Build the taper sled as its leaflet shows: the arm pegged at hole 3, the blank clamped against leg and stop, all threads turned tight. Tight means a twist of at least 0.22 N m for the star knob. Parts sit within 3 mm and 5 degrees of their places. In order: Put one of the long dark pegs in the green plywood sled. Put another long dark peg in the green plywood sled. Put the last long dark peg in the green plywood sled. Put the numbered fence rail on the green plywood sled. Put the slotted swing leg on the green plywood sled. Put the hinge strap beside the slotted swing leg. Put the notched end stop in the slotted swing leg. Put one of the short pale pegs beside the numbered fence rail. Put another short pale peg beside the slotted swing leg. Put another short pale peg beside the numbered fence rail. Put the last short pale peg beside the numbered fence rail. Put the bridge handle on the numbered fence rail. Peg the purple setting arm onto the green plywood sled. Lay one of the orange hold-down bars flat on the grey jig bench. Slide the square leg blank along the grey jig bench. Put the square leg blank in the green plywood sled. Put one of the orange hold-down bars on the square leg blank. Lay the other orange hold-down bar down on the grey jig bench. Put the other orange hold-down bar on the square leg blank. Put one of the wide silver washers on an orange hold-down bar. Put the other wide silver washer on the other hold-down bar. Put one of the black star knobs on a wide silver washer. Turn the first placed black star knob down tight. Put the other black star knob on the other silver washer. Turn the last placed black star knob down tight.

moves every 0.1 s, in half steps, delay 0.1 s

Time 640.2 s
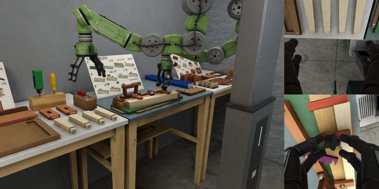C516 R539578604500600500544500410030t518477646i518523646m482523646r482477646e609529574 L443546497500600500572500569126t518574647i518426647m482426647r482574647e515511496

R502500501499396502500
R502498499500396500500
R502498499500396500500
R502498501499396502500
R504498501499398502500
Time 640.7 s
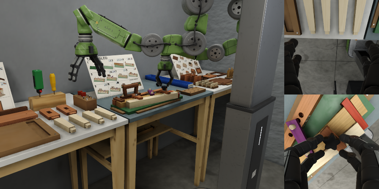C516 R539578604501600500600499498030t518477646i518523646m482523646r482477646e609525574 L443546497500600500572500569126t518574647i518426647m482426647r482574647e515511496

R504500499500396500500
R504500499500396500500
R502498501499396502500
R502498501499396502500
R502498501499398502500
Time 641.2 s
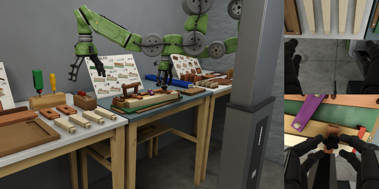C516 R539578604500600500556500583030t518477646i518523646m482523646r482477646e610521573 L443546497500600500572500569126t518574647i518426647m482426647r482574647e515511496

R504506499500408500500
R504522499500434500500
R502528501500460500500
R502516501499482502500
hold
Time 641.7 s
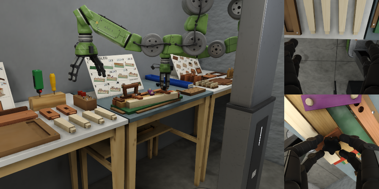C516 R539583604501600500496500600030t518477646i518523646m482523646r482477646e610520573 L443546497500600500572500569126t518574647i518426647m482426647r482574647e515511496

hold
Rt500501500i500499500m500499500r500501500
Rt500505500i500495500m500495500r500504500
hold
Rt500505500i500495500m500495500r500504500
Rt500499500i500501500m500495500r500504500
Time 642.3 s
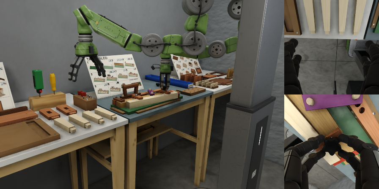C516 R539583604500600500495500600024t518480647i518520647m482520646r482479646e610520573 L443546497500600500572500569126t518574647i518426647m482426647r482574647e515511496

Rm500495500r500504500
Ri500500499m500495500r500504500
Rm500495500r500504500
Rm500495500r500504500
Rm500498500r500504500
